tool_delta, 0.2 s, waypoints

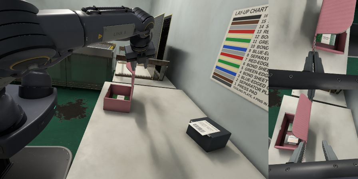R 42 139 623, 12 75 65, 95 -28 14, 45. L 25 222 872, 4 90 -43, -99 -2 -13, 2. Base. Camera 392, 5 37 93, 99 -14 0

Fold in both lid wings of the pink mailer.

R438509503530476517500 L500500499500500501501 B500500500
